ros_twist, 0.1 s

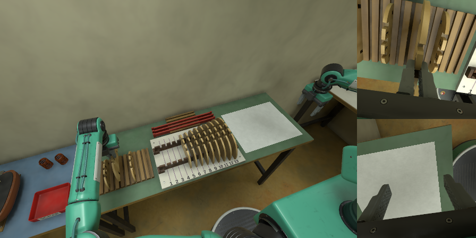R 493 -410 981, 0 0 -100, -100 1 0, 82. L 565 599 975, 0 -1 -100, -1 -100 1, 8. Base. Camera 106 392 1646, 63 -17 -76, -31 -95 -5

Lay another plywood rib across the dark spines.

right_twist: {linear: {x: 0.000, y: -0.003, z: -0.001}, angular: {x: 0.00, y: 0.00, z: 0.00}}
right_gripper: {position: 0.082}
left_twist: {linear: {x: -0.018, y: -0.238, z: 0.052}, angular: {x: 0.00, y: 0.00, z: 0.00}}
left_gripper: {position: 0.006}
cmd_vel: {linear: {x: 0.000, y: 0.000}, angular: {z: 0.00}}
